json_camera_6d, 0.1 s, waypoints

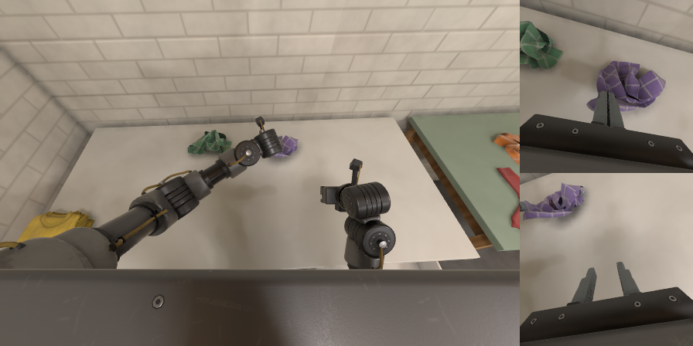R 231 62 634, 0 1 100, 100 0 0, 38. L 18 -109 801, -4 -9 99, 100 -5 4, 1. Base. Head 0 57. Camera 1527, 0 -54 -84
{"right": {"position": [0.231, 0.062, 0.634], "rotation": [-0.001, -1.000, 0.010, 1.000, -0.001, -0.002], "gripper": 0.038}, "left": {"position": [0.018, -0.109, 0.801], "rotation": [-0.044, -0.994, -0.096, 0.998, -0.048, 0.036], "gripper": 0.001}, "base": [0.000, 0.000, 0.000], "head": [0.002, 0.999]}

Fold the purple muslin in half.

{"right": {"position": [0.232, 0.062, 0.633], "rotation": [-0.001, -1.000, 0.008, 1.000, -0.001, -0.003], "gripper": 0.037}, "left": {"position": [0.014, -0.113, 0.791], "rotation": [-0.030, -0.993, -0.110, 0.999, -0.034, 0.031], "gripper": 0.000}, "base": [0.000, 0.000, 0.001], "head": [0.010, 0.999]}
